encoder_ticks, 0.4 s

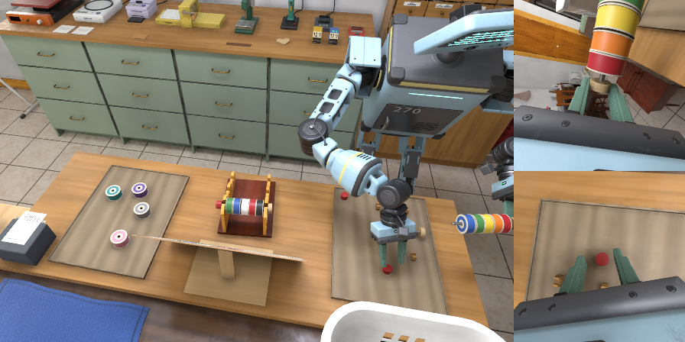R joints 102 28 -76 83 -122 68 36, 671 -121 67, 47 17 -86, 34 -94 0, 44. L joints 122 46 -99 128 -160 79 8, 581 169 203, 91 -3 -40, -40 -7 -91, 30. Torso joints 386. Base. Camera 1208 -423 955, -67 -12 -73, -17 99 0
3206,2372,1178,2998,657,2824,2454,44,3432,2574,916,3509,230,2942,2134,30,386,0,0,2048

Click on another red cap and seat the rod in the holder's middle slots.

3173,2364,1168,2976,632,2788,2453,44,3432,2575,917,3510,228,2942,2136,0,386,0,0,2048
